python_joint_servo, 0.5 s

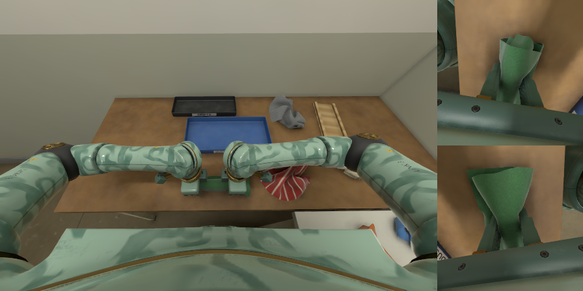R joints 64 25 -93 121 90 -109 41, 299 -49 20, -1 3 -100, -100 -1 1, 27. L joints 59 31 -89 125 88 -110 38, 297 77 20, -1 -5 -100, 100 1 -1, 28. Torso joints 325. Base. Head 0 58. Camera 140 0 546, 53 0 -85, 0 -100 0
right.servo_j([1.110, 0.431, -1.624, 2.114, 1.571, -1.898, 0.714])
right.gripper.move(0.027)
left.servo_j([1.032, 0.538, -1.550, 2.178, 1.544, -1.920, 0.671])
left.gripper.move(0.028)
torso.move(0.325)
base.move(0.000, 0.000, 0.000)
head.move(0.002, 1.012)

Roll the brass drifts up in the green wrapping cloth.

right.servo_j([1.133, 0.425, -1.561, 1.943, 1.838, -1.850, 0.527])
right.gripper.move(0.019)
left.servo_j([1.079, 0.517, -1.501, 2.003, 1.835, -1.887, 0.506])
left.gripper.move(0.018)
head.move(0.003, 1.012)
